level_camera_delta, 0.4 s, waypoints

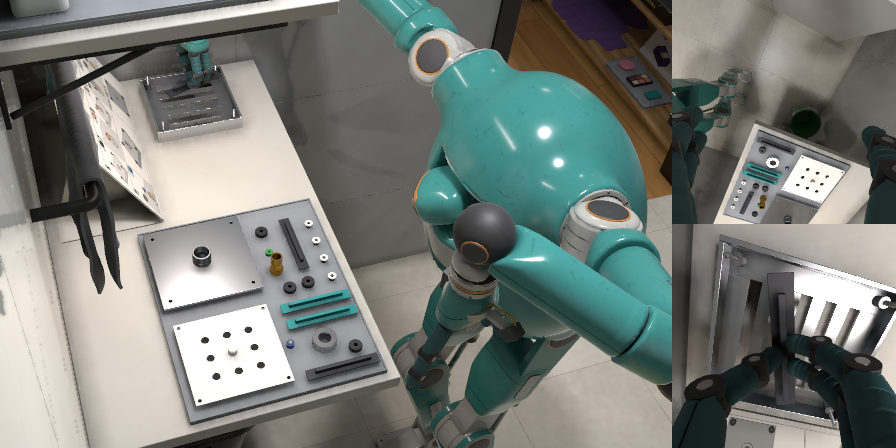R -222 1278 1579, 0 100 1, 61 0 -79, 1, tips 0 -9 145, 12 9 146, -12 9 146. L 222 1030 728, 1 100 0, -76 1 -65, 126, tips 0 75 145, 12 -74 147, -12 -74 147. Base. Camera 1350, 5 74 68, 100 -6 0

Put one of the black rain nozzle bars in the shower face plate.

R477516540501538501499t500510495i500493498m500494498 L500500500500501499500 B500500500
